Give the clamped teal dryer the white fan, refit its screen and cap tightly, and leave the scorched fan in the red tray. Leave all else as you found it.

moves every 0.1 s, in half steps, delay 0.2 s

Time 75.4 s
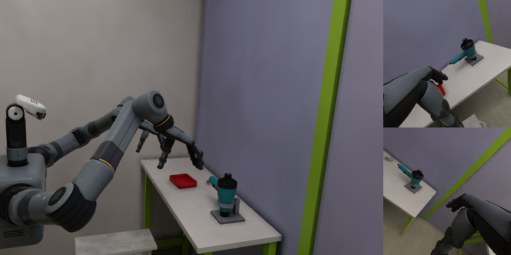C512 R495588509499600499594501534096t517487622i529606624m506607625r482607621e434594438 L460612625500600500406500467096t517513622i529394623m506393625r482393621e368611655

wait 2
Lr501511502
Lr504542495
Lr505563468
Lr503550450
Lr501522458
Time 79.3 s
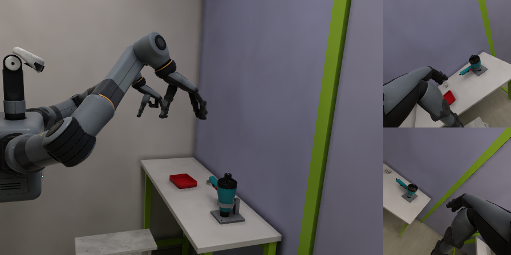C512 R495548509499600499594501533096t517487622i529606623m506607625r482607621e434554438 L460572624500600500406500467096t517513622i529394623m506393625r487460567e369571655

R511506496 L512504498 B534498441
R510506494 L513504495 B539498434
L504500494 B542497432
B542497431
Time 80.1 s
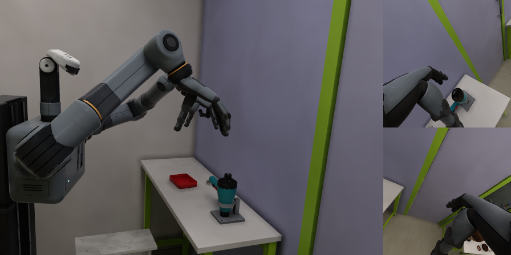C512 R509548463499600500600501499096t517487622i529606623m506607625r482607621e427554419 L516572584500600500400500501096t517513622i529394623m506393625r487460567e437571646

L493496505 B509499485
R494494507 L492496507 B506500502
B512500521
B524500537
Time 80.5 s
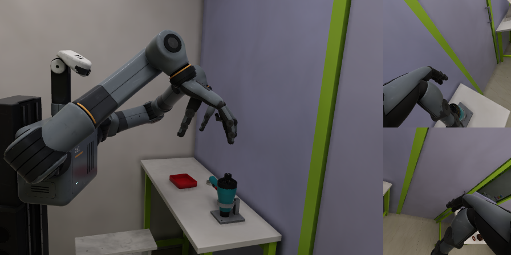C512 R511549452499600500600501491096t517487622i529606623m506607625r482607621e425554413 L528572572499600500400499509096t517513622i529394623m506393625r487460567e457571638

R515506505 L510508505 B535501552
L515508505 B543502564
R513506506 B547503571
R498498507 B547503571
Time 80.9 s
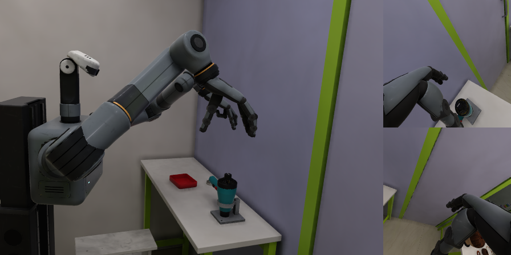C512 R530548468500600500600500503096t517487622i529606623m506607625r482607621e445554418 L532571588500600500400500497096t517513622i529394623m506393625r487460567e456571645

B545503567
L494498500 B540502559
B532502546
B521501531
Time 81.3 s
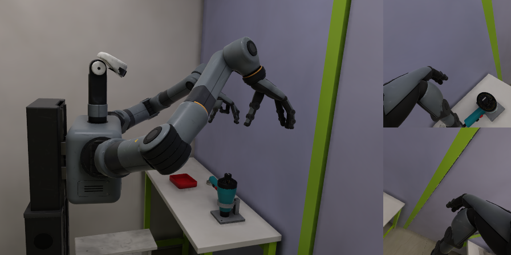C512 R560548501499600499597501523096t517487622i529606623m506607625r482607621e488554434 L538572619500600500403500477096t517513622i529394623m506393625r487460567e451571658

R493498494 L496496495 B509501513
R489494489 L493494492
hold
hold
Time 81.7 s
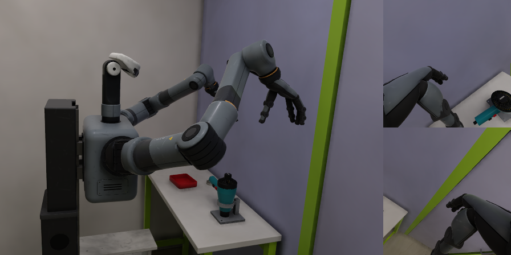C512 R571549515499600499595502531096t517487622i529606623m506607625r482607621e507554445 L539573632499600499405499469096t517513622i529394623m506393625r487460567e448571664

hold
hold
hold
R496498500
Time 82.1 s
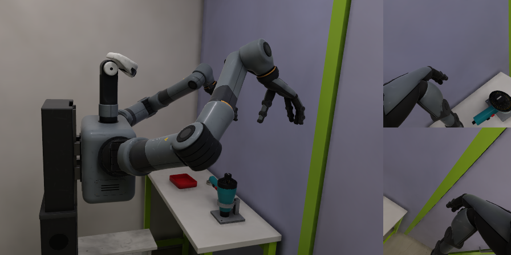C512 R570548513499600499595501530096t517487622i529606623m506607625r482607621e506554444 L539572630500600500405500470096t517513622i529394623m506393625r487460567e448571664

hold
hold
L504504488500506500500t500498501i500502501m500502500 B500500500
L506510476500514500500t500493502i499507501m500508500
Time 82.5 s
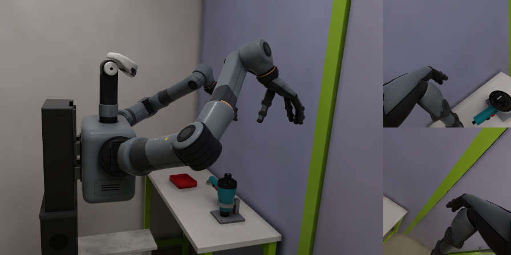C512 R569548513499600499595501530096t517487622i529606623m506607625r482607621e506554444 L539572630500600500405500470096t517513622i529394623m506393625r487460567e448571664

L506510472500522500500t500489502i499511501m500512500
L504510473500530500500t500490501i499512500m500512500
L504510477500536500500t500488500i499511500m500512500
L504510481500536500500t500490500i499511500m500512500
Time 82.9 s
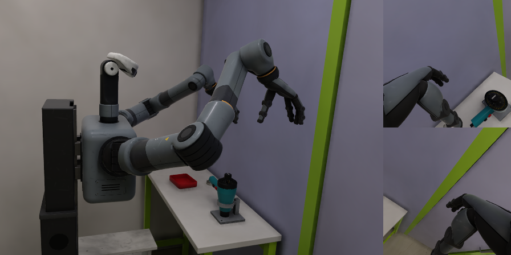C512 R570548513499600499595501530096t517487622i529606623m506607625r482607621e506554444 L540573625500600500402500482084t517504624i528404625m506403625r487460567e450572664

L504508483500536500500t500491500i500505500m500505500
L505510481500536500500t500496500i500504500m500504500
L505510479500536500500t500497500
L504512481500536500500t500494500i500504500m500504500r500500499
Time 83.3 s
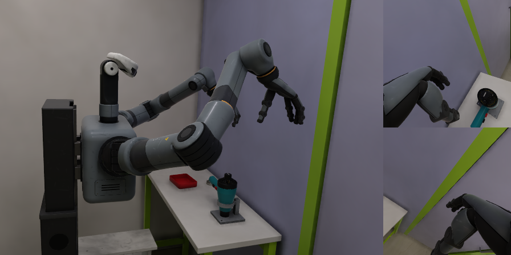C512 R570548513499600499595501530096t517487622i529606623m506607625r482607621e506554444 L541576621500600500400500509061t517492624i527415625m506414625r487460567e450575664

L504512481498536501500t499500500i500501500m500501500r500500499
L504512483498536501500t500495500i500503500m500503500
L504512483500534500500t500502500i500499500m500499500r500500501
L504514481500536500500
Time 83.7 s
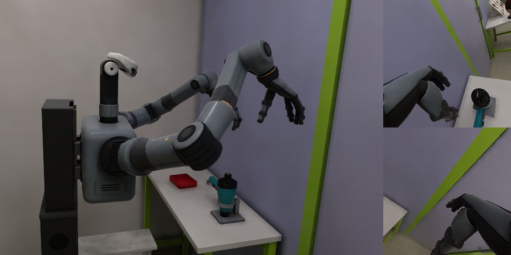C512 R570548513499600499595501530096t517487622i529606623m506607625r482607621e506554444 L542578616500600500407500536055t517489624i527418625m506417625r487460566e452577663

L502514482500536500500i500498500
L502514484500534500500
L502514484500534500500
L502514484500536500500
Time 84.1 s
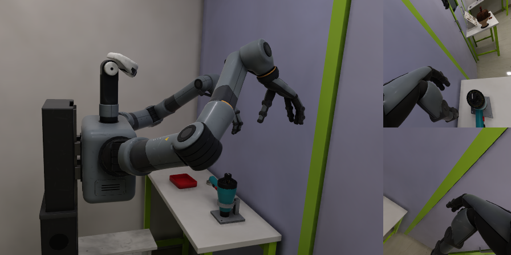C512 R570548513499600499595501530096t517487622i529606623m506607625r482607621e506554444 L542581613500600500420500559056t517490624i527417625m506417625r487460567e455580661

L502514484500536500500
L505514485500536500500
L505516485500536500500
L503518486500536500500
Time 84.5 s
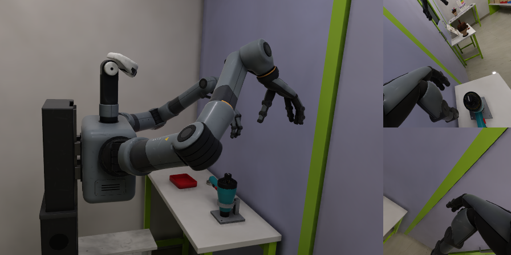C512 R570548513499600499595501530096t517487622i529606623m506607625r482607621e506554444 L543584609500600500438500579057t517490624i527417625m506417625r487460567e460583659

L501518487500536500500
L501516487500534500500
L501516487501534502500
L502518489501536502500e525498482
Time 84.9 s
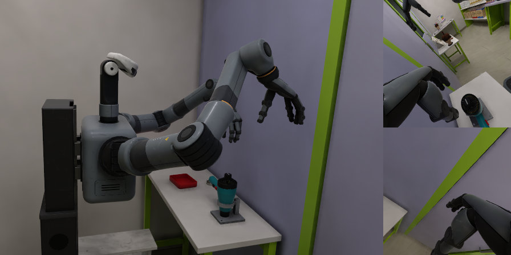C512 R570548513499600499595501530096t517487622i529606623m506607625r482607621e506554444 L544588606500600500462500592057t517490624i527417625m506417625r487460567e465585656

L502520489500536500500e523500482
L502520489500536500500e522504481
L503520490500536500500e522500481
L503520490500534500500
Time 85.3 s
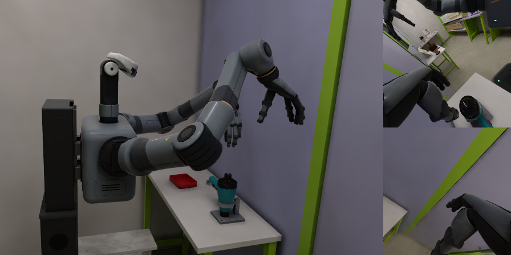C512 R570548513499600499595501530096t517487622i529606623m506607625r482607621e506554444 L544592604500600500488500599057t517490624i527417625m506417625r487460567e470585652

L501518491500534500500e519490484
L501518491500536500500e518484485
L502520493500536500500e516482485
L500520494500534500500e518480485
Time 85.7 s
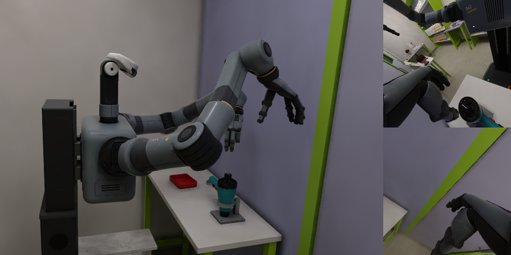C512 R570548513499600499595501530096t517487622i529606623m506607625r482607621e506554444 L544596602500600500515500599057t517490624i527417625m506417625r487460567e474585648

L500520496500534500500e516478485
L500522496500536500500e516474485
L500522496500536500500e517480483
L500520496500536500500e518482480
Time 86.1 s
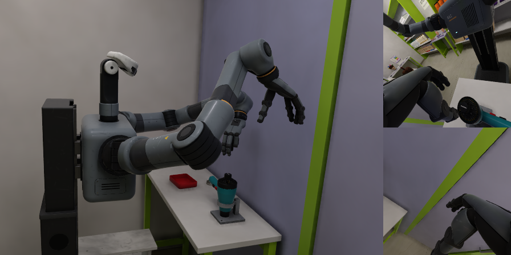C512 R570548513499600499595501530096t517487622i529606623m506607625r482607621e506553444 L545601600500600500541500591057t517490624i527417625m506417625r487460567e478581645

L500524496500534500500e514482482
L501528497500532500500e512484482
L501532497500524500500e512486487
L499532498500514500500e507490495
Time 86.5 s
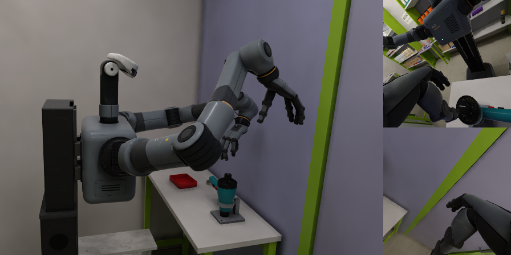C512 R570548513499600499595501530096t517487622i529606623m506607625r482607621e506554444 L545606600500600500561500579057t517490624i527417625m506417625r487460567e481576641

L498522501500506500500
hold
hold
hold
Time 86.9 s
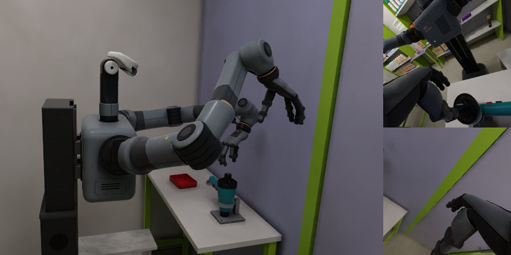C512 R570548513499600499595501530096t517487622i529606623m506607625r482607621e506553444 L545612599500600500571500571057t517490624i527417625m506417625r487460567e482575639

hold
L501514502t500496500i500505500m500505500e498494501
L502528506e496490501
L504538509t500496500
L503544507t500497500r500500499
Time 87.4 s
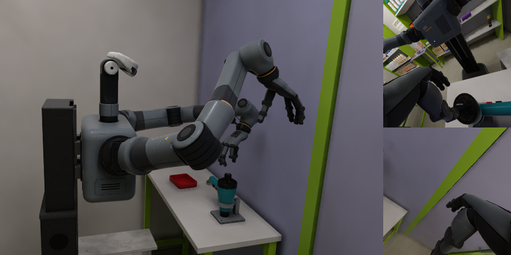C512 R570548513499600499595501530096t517487622i529606623m506607625r482607621e506554444 L545612599500600500571500571057t517490624i527417625m506417625r487460567e482574639

L501546504t500489499i500505500m500505499r500500497
L500540500t500497500i500503500m500503500r500500499
L500530500502500499500t500494500i499507500m500507500r500500501
L500522500t500492500m500511500
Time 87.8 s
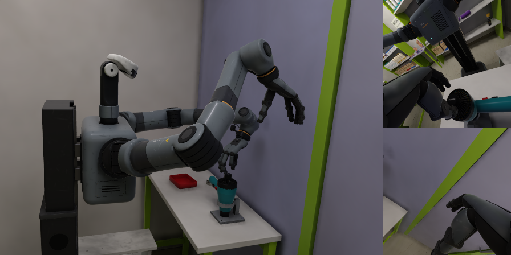C512 R570548513499600499595501530096t517487622i529606623m506607625r482607621e507554445 L546622601500600500570501571044t517483624i526423625m506423624r487460566e482577640

L500512500t500496500i499505500m500505500
Lt500496500i499506500m500505500
Lt500494498i500503499m500503499
Lt501482495i499508498m500509497r500500497
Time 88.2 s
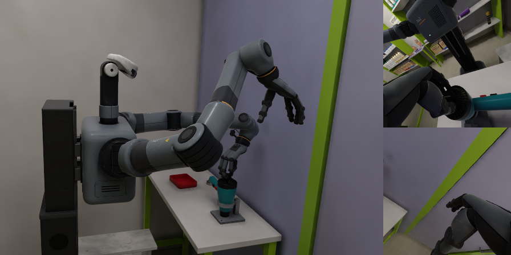C512 R570548513499600499595501530096t517487622i529606623m506607625r482607621e507554445 L546627601500600500570500571028t517476624i526430625m506432625r487460567e482579640

Lt503473491i499512496m500513495
Lt503473490i499513496m500514494r500500497
Lt503472490i499514496m500515494r500500497
Lr500500497
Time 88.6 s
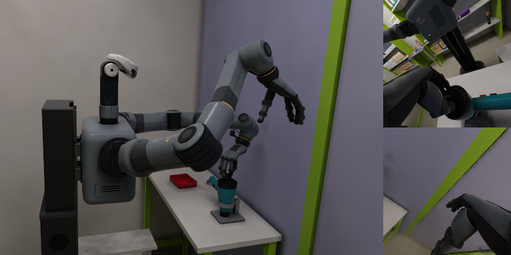C512 R570548513499600499595501530096t517487622i529606623m506607625r482607621e507554445 L546627601500600500570500571024t517473623i525433624m506433624r487460564e482579640

Lr500500497
Lr500500497
L499498498500496500500
L499498498500480500500r500499497
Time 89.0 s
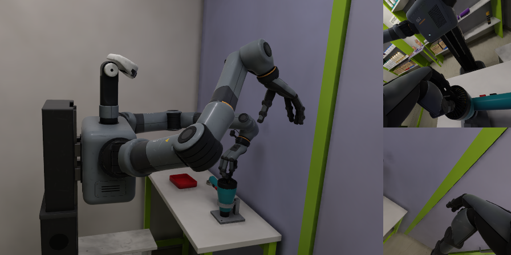C512 R570548513499600499595501530096t517487622i529606623m506607625r482607621e507554445 L546627601500600500570500571023t517473623i525433624m506433624r487460561e482579640

L499498498500458500500t504470489i499514496m500516494
L499498498499430498500t505467487i499516495m500518493
L501498497499406498500t508463484i499517494m500521491r500499499e434494567
L502498499499394498500
